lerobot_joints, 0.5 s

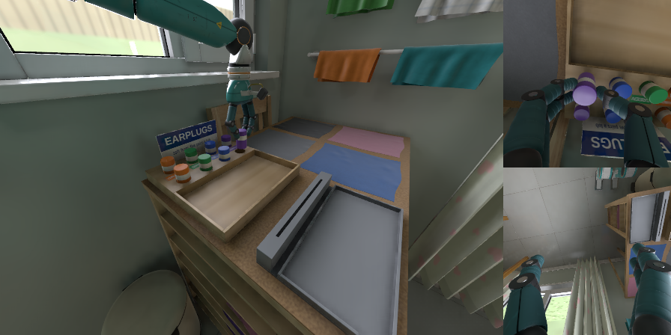R joints 118 74 -70 88 -64 114 137, 428 -270 465, 0 0 -100, 0 100 0, 126, tips 0 -75 146, 12 74 147, -12 74 147. L joints 72 76 -75 78 -85 75 -151, 497 447 99, 0 0 -100, -98 -20 0, 26, tips 0 21 145, 12 -22 146, -12 -23 147. Torso joints 481. Base. Head 46 31. Camera 171 64 278, 59 61 -52, 72 -70 0
{"right_j1.pos": 117.6, "right_j2.pos": 73.8, "right_j3.pos": -70.4, "right_j4.pos": 88.2, "right_j5.pos": -64.1, "right_j6.pos": 113.9, "right_j7.pos": 136.8, "right_grip.pos": 100, "right_thumb_x.pos": 0.0, "right_thumb_y.pos": -74.9, "right_thumb_z.pos": 145.6, "right_index_x.pos": 11.5, "right_index_y.pos": 73.6, "right_index_z.pos": 146.7, "right_middle_x.pos": -11.5, "right_middle_y.pos": 73.6, "right_middle_z.pos": 146.7, "left_j1.pos": 72.5, "left_j2.pos": 76.3, "left_j3.pos": -74.9, "left_j4.pos": 78.3, "left_j5.pos": -84.8, "left_j6.pos": 74.9, "left_j7.pos": -151.4, "left_grip.pos": 20, "left_thumb_x.pos": 0.0, "left_thumb_y.pos": 20.5, "left_thumb_z.pos": 145.2, "left_index_x.pos": 11.5, "left_index_y.pos": -21.6, "left_index_z.pos": 146.4, "left_middle_x.pos": -11.5, "left_middle_y.pos": -23.2, "left_middle_z.pos": 146.8, "t1.pos": 480.9, "forward.pos": 0.0, "left.pos": 0.0, "turn_left.pos": 0.0, "pan.pos": 45.8, "tilt.pos": 31.5}

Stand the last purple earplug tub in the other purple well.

{"right_j1.pos": 117.6, "right_j2.pos": 73.8, "right_j3.pos": -70.4, "right_j4.pos": 88.2, "right_j5.pos": -64.1, "right_j6.pos": 113.9, "right_j7.pos": 136.8, "right_grip.pos": 100, "right_thumb_x.pos": 0.0, "right_thumb_y.pos": -74.9, "right_thumb_z.pos": 145.6, "right_index_x.pos": 11.5, "right_index_y.pos": 73.6, "right_index_z.pos": 146.8, "right_middle_x.pos": -11.5, "right_middle_y.pos": 73.6, "right_middle_z.pos": 146.8, "left_j1.pos": 71.3, "left_j2.pos": 75.8, "left_j3.pos": -75.1, "left_j4.pos": 76.5, "left_j5.pos": -85.0, "left_j6.pos": 73.6, "left_j7.pos": -152.9, "left_grip.pos": 9, "left_thumb_x.pos": 0.0, "left_thumb_y.pos": 11.5, "left_thumb_z.pos": 142.2, "left_index_x.pos": 11.5, "left_index_y.pos": -13.6, "left_index_z.pos": 143.4, "left_middle_x.pos": -11.5, "left_middle_y.pos": -13.2, "left_middle_z.pos": 143.8, "t1.pos": 480.9, "forward.pos": 0.0, "left.pos": 0.1, "turn_left.pos": 0.0, "pan.pos": 45.8, "tilt.pos": 31.5}
